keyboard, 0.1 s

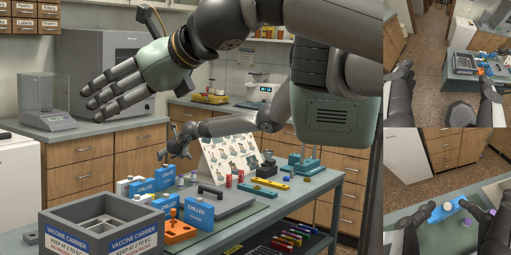R -79 533 1923, -41 64 64, 83 -3 56, 45, tips 0 -32 145, 23 103 129, 0 31 147, -23 103 129. L -97 111 786, -59 52 62, 65 -14 74, 126, tips 0 76 145, 23 -74 147, 0 -74 147, -23 -74 147. Base. Camera 678, 1 20 98, 100 -5 0

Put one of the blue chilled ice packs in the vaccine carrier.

R> f8 x8 thumb 0 3 0 middle 0 -4 0
